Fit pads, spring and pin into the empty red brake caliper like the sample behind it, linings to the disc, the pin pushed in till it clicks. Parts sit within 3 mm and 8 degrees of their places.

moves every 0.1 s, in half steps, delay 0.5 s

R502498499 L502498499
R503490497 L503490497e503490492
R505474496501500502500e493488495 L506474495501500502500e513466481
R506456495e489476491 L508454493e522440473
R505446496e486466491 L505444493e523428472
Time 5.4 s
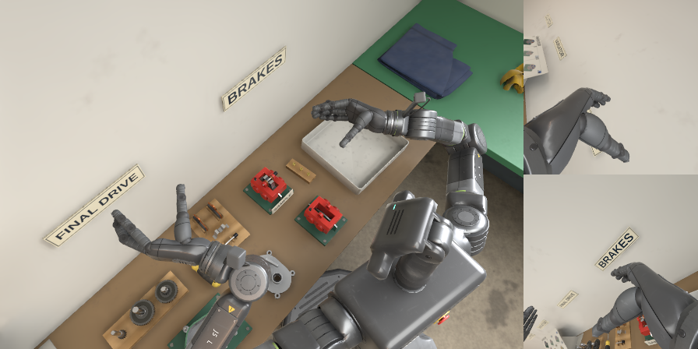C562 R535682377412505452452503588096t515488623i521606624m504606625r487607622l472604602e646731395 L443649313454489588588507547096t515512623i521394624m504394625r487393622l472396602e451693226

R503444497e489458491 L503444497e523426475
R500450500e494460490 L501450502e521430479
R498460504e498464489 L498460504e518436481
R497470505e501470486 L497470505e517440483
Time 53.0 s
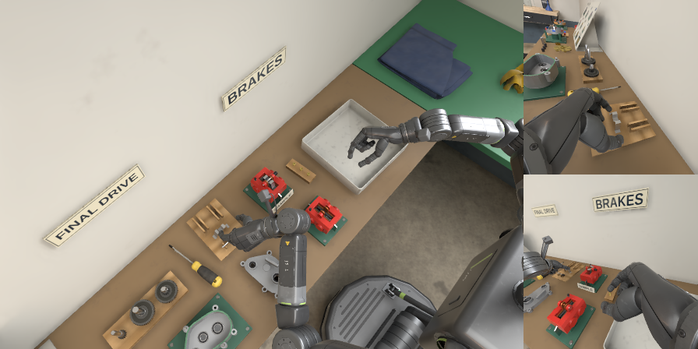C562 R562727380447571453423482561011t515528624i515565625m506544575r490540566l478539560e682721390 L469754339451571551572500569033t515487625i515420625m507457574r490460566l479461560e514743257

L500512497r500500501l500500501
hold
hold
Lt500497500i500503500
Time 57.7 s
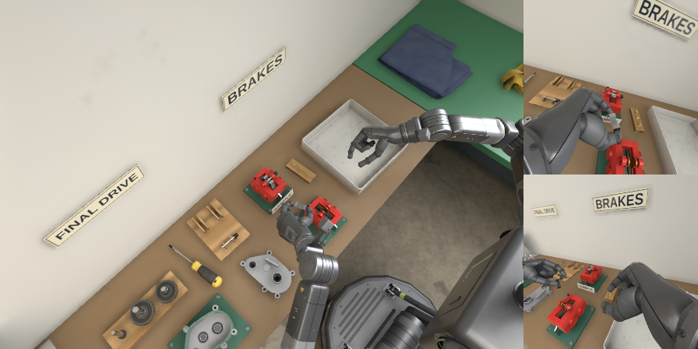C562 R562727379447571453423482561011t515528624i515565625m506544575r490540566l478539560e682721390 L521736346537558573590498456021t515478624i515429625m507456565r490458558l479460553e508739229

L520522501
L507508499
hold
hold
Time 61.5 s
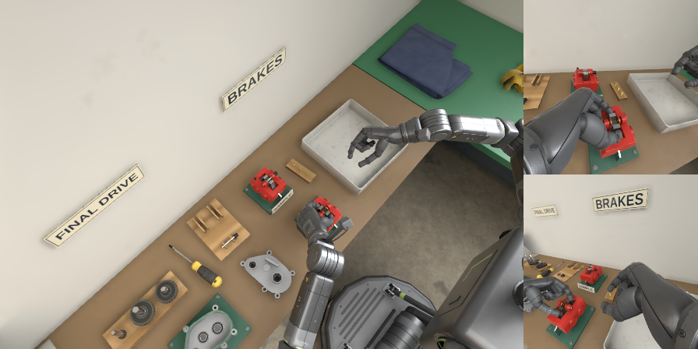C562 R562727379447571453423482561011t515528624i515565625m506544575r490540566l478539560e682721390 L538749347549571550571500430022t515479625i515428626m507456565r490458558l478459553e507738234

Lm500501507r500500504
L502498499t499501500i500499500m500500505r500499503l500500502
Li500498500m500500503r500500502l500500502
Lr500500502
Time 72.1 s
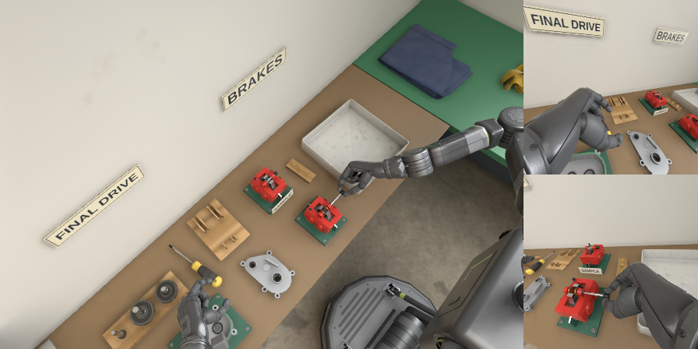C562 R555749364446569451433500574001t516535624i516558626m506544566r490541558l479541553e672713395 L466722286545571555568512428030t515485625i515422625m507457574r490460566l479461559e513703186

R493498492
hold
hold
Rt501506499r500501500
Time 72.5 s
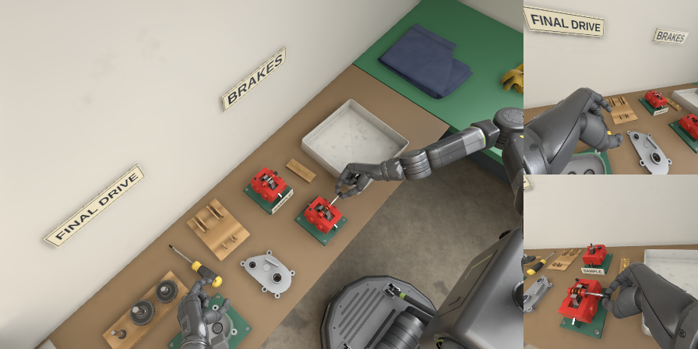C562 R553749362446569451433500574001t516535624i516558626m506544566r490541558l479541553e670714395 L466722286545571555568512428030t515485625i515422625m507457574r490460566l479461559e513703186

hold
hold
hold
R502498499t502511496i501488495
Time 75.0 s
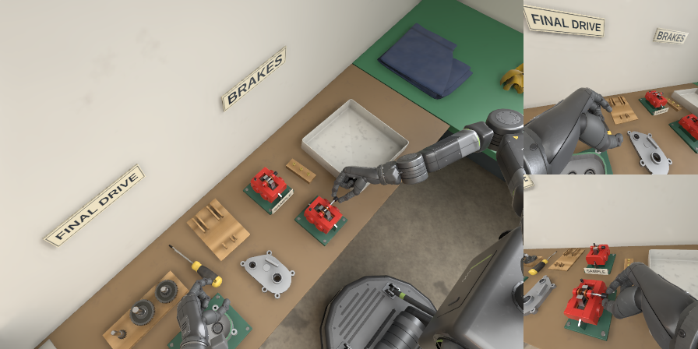C562 R551749361447569451433500574003t515534624i516558626m506545563r490543557l478542551e667716395 L465722286545571555568512428030t515485625i515422625m507457574r490460566l479461559e513703186

R487498482498498501500m500500502r500500502l500500502
R483496478m500500502r500500502
R479496473i500502500m500500502r500500502l501500502
R475496466m500500502r500500502
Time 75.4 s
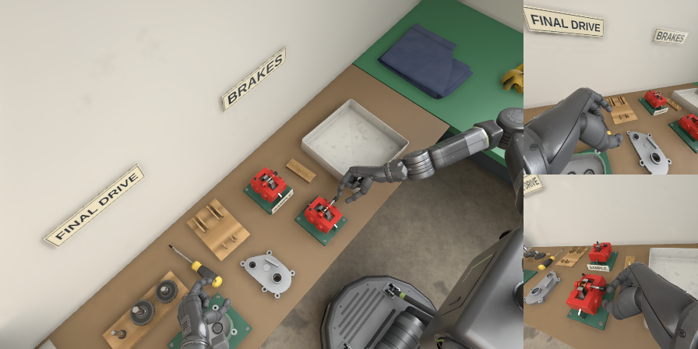C562 R555749359449567447428500569005t515532624i515562626m507543567r490541559l479540554e671714395 L466722286545571555568513428030t515485625i515422625m507457574r490460566l479461559e513703186

R473496463m500500502l500500502
R474498467i500503501m500500502l500500501
R482496476l500500501
Rr500499501
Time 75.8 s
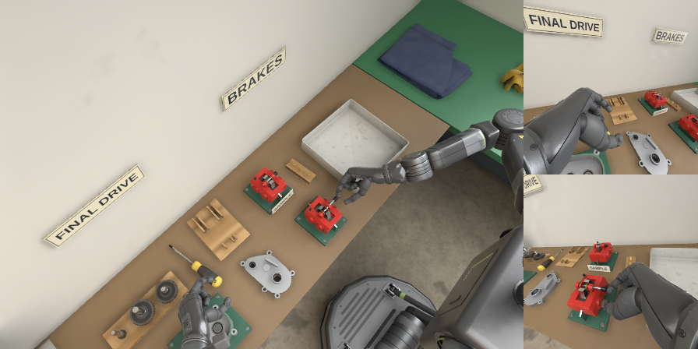C562 R554749359448567448429500570005t515532624i515561625m507543570r490541563l478539557e669716395 L466721287545571555568512428030t515485625i515422625m507457574r490460566l479461559e513703186

hold
hold
Ri499504502
R500496494
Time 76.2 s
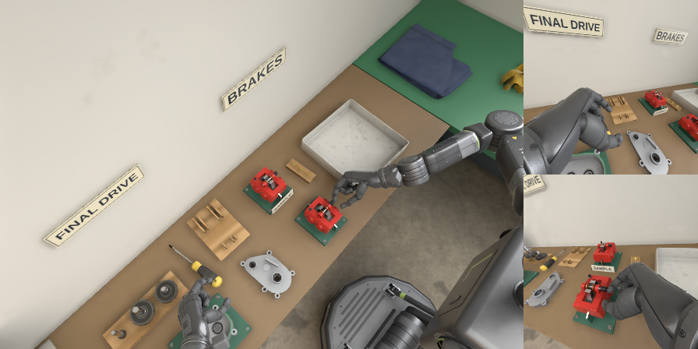C562 R550749355448567447429500570005t515532624i515561625m507543572r490541565l478539559e665718395 L466722286545571555568512428030t515485625i515422625m507457574r490460566l479461559e513703186

R516492510
R535484528t500493500i499510501
R554470541t500488500i500511499m499500501e568450496
R565450541t500487500i500511499e577438491
R571432536t500491500i500506499
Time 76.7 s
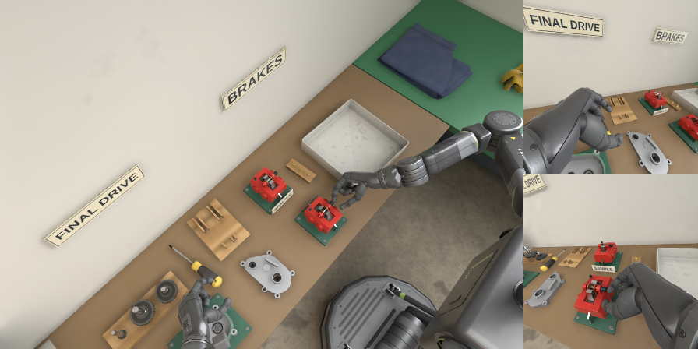C562 R550749355448567447429500570005t515532624i515561625m507543573r490540566l478539559e664718395 L466721287545571555568512428030t515485625i515422625m507457574r490460566l479461559e513703186

R563430527
R550442518
R530462511
hold
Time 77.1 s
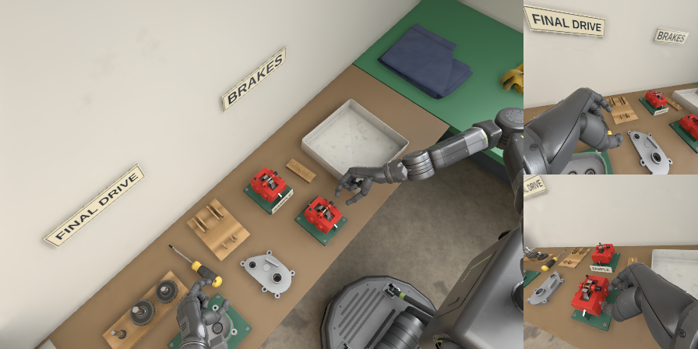C562 R556746359449567446428500569015t515526624i515570626m507543573r490540566l478539559e673713395 L465722286545571555569512428030t515485625i515422625m507457574r490460566l479461559e513703186

hold
R501500502
hold
hold
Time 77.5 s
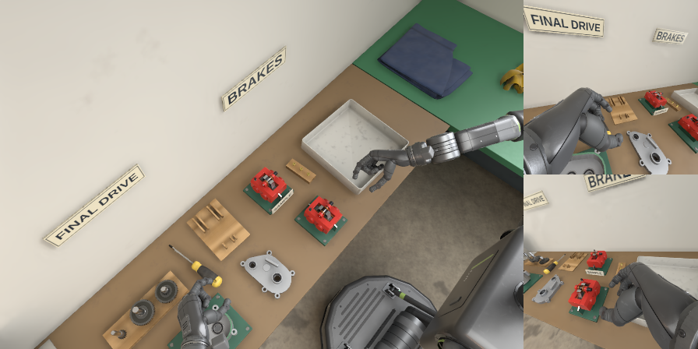C562 R568733365448567446428500569027t515518624i515576626m506543574r490540566l478539559e688702392 L466722286545571555568513428030t515485625i515422625m507457574r490460566l479461559e513703186

hold
hold
R498500501
hold
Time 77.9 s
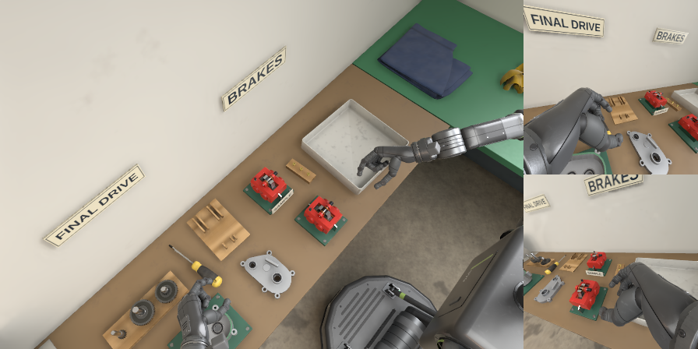C562 R570731365449567446428500569027t515518624i515576626m506543574r490540566l478539559e690701391 L466722286545571555568512428030t515485625i515422625m507457574r490460566l479461559e513703186

hold
R501500502
hold
hold
hold
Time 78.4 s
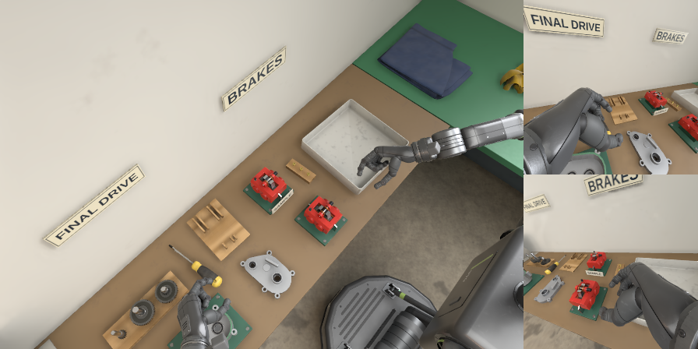C562 R570731366449567446428500569027t515518624i515576626m506543574r490540566l478539559e690701391 L466722286545571555568513428030t515485625i515422625m507457574r490460566l479461559e513703186

hold
hold
hold
hold
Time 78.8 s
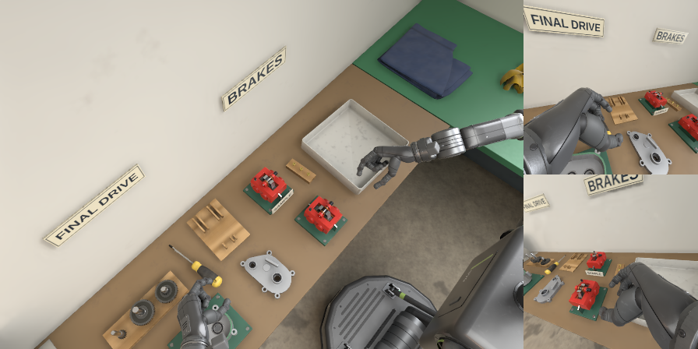C562 R570731366449567446428500569027t515518624i515576626m506543574r490540566l478539559e690701391 L466722286545571555568512428030t515485625i515422625m507457574r490460566l479461559e513703186

hold
hold
hold
hold
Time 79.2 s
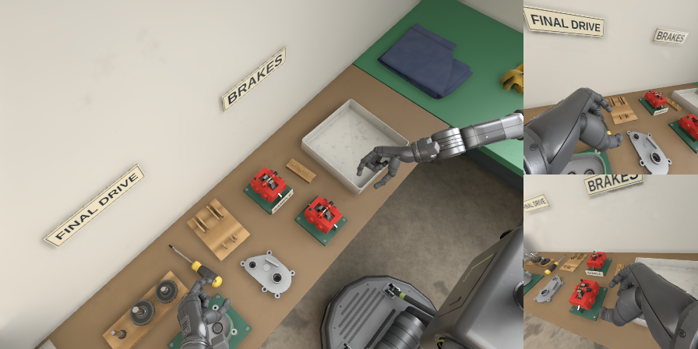C562 R570731366449567446428500569027t515518624i515576626m506543574r490540566l478539559e690701391 L466722286545571555568512428030t515485625i515422625m507457574r490460566l479461559e513703186

done
